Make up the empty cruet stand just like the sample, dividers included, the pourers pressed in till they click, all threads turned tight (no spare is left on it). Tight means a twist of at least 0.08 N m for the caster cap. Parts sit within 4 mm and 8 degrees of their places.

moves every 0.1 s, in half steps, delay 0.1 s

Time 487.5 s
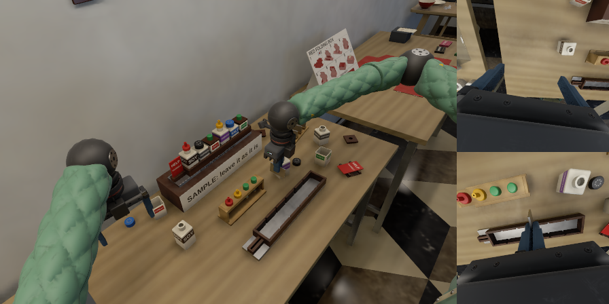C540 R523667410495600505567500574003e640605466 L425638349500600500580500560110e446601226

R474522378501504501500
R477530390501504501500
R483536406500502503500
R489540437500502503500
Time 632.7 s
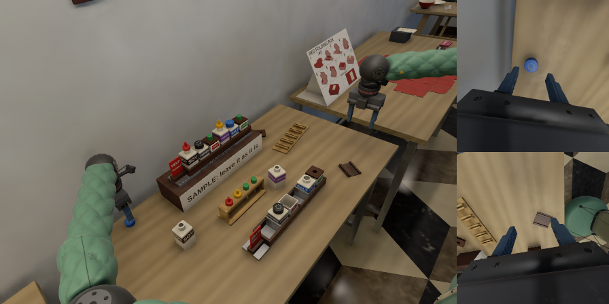C540 R609659468500600500574500432070e735605455 L392690400501600500572499431055e442612286

L501512499
L503508497
L503504497
L501502499
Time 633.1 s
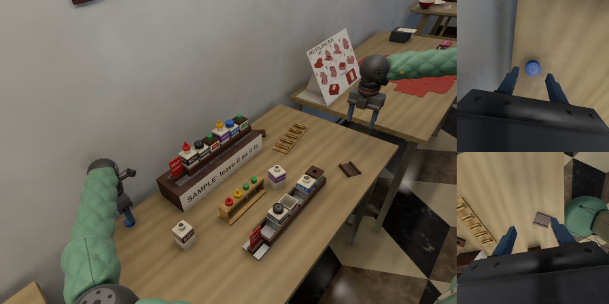C540 R609659468500600500574500432070e735605455 L392693400500600500573500431055e442613286

hold
hold
hold
hold
L501514499
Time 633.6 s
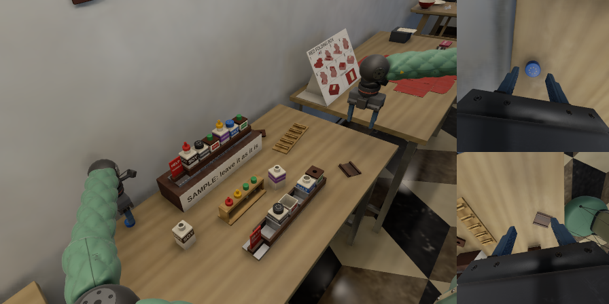C540 R609659468500600500574500432070e735605455 L392694400500600500573500431055e442613286

L501530499501500501500e503520527
L501536499e504520523
L501524499501500501475
L501512499
